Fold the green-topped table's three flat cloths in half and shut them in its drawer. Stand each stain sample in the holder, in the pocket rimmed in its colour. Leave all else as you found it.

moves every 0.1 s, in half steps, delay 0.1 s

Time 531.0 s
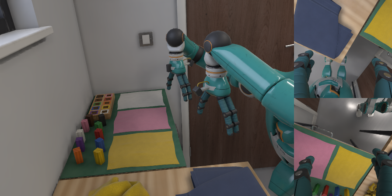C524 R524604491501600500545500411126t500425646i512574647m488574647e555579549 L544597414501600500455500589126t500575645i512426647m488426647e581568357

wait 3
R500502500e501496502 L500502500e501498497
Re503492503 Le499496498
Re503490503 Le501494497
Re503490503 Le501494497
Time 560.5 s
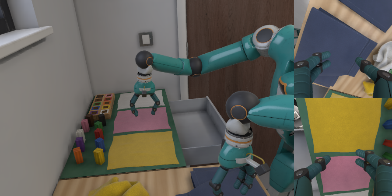C524 R486621482491600500400491496056t500463645i512536646m488536646e548588523 L542622365492600496411491454055t500537646i512464647m488464647e612558332

R502500490500498500500 B501498497
R503500486 B502497495
R503500481500498500500 B502497494
R503500477500496500500 B503496492
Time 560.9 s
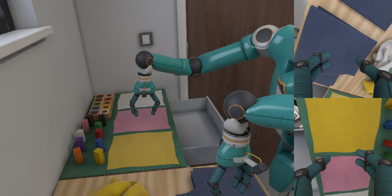C524 R486621482491600500400491496056t500463645i512536646m488536646e547588524 L540622366492600496411491455055t500537646i512464647m488464647e610558333

R505500472 B504495491
R506500469500496500500 L500500500 B504494489
R507502466500496500500 B504494488
R509500464500494500500 B505493487
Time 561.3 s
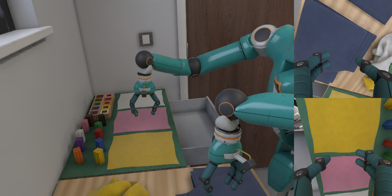C524 R486620482491600500400491496056t500463645i512536646m488536646e546588524 L536622370492600496410491458055t500537646i512464647m488464647e605558335

R509500459500494500500 B506493486
R508500457500494500500 B506492485
R510502457499494498500 B506492485
R512500456500494500500 B506492484
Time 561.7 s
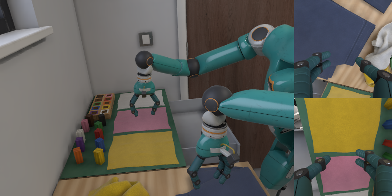C524 R486621482491600500400491496056t500463645i512536646m488536646e545589526 L530622377492600497408491461055t500537646i512464647m488464647e597558338

R511500454500494500500 B506491484
R510500452500494500500 B506491483
R510500452500492500500 B506491483
R510500452500492500500 B506491484
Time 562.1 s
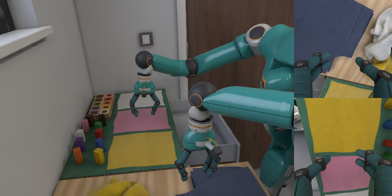C524 R486620482491600500400491496056t500463645i512536646m488536646e543590527 L523622385492600497406491466055t500537646i512464647m488464647e588558343

R510500452500494500500 B506491484
R509500455500494500500 B506492484
R510500457499494498500 B506492485
R511500459500494500500 B506492486
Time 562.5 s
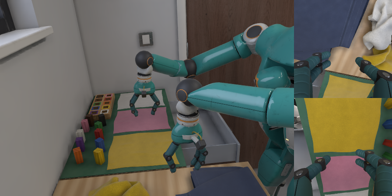C524 R486621482491600500400491496056t500463645i512536646m488536646e542591528 L516622393492600497405491471055t500537646i512464647m488464647e579558349

R510500461500494500500 B505493486
R507500466500496500500 B505494487
R508500468500496500500 B504494488
R506500469500496500500 B504494490
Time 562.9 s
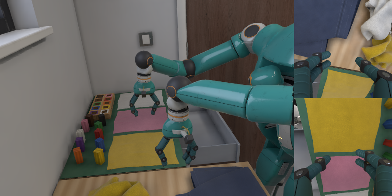C524 R486621482491600500400491496056t500463645i512536646m488536646e541591529 L510622401492600498404491474055t500537646i512464647m488464647e572558353

R505500476500496500500 B503495491
R504500479 B503496493
R504500483500498500500 B502497494
R503500488 B502498496
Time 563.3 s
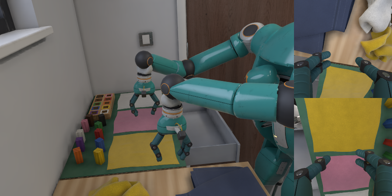C524 R486621483491600500400491496056t500463645i512536646m488536646e540591530 L507622405492600498403491477055t500537646i512464647m488464647e567558357

R503500492 B501499497
hold
hold
hold
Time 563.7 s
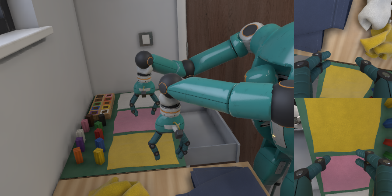C524 R486621482491600500400491497056t500463645i512536646m488536646e540591530 L506622407492600498403491478055t500537646i512464647m488464647e565558358

hold
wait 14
R501500497 L501500497
R501500493 L502500495 B500499499
R501500487500498500500 L506500489500498500500 B501497497
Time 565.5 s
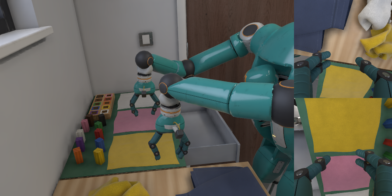C524 R486621482491600500400491497056t500463645i512536646m488536646e540591530 L506622407492600498403491478055t500537646i512464647m488464647e566558358

R503500481 L508500483 B501494495
R503500477500498500500 L510500476500498500500 B502493494
R504500472500498500500 L512500473500496500500 B502491493
R505500465500496500500 L514500466 B502490492
